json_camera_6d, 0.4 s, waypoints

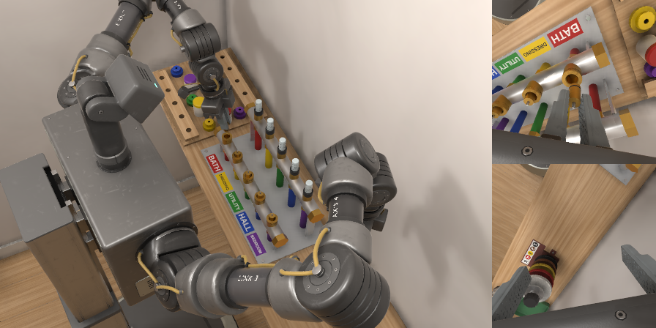R 217 149 1167, 1 59 81, 34 -76 55, 110. L -58 -117 1635, 21 62 76, 27 -78 56, 14. Base. Camera 1422, -1 -59 -81
{"right": {"position": [0.217, 0.149, 1.167], "rotation": [-0.940, -0.271, 0.207, 0.341, -0.762, 0.551], "gripper": 0.110}, "left": {"position": [-0.058, -0.117, 1.635], "rotation": [-0.938, -0.089, 0.334, 0.274, -0.780, 0.563], "gripper": 0.014}, "base": [0.000, 0.000, 0.000]}

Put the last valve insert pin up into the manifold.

{"right": {"position": [0.217, 0.148, 1.168], "rotation": [-0.940, -0.271, 0.207, 0.341, -0.762, 0.551], "gripper": 0.110}, "left": {"position": [-0.057, -0.106, 1.641], "rotation": [-0.938, -0.087, 0.334, 0.274, -0.776, 0.568], "gripper": 0.007}, "base": [0.000, 0.000, 0.000]}
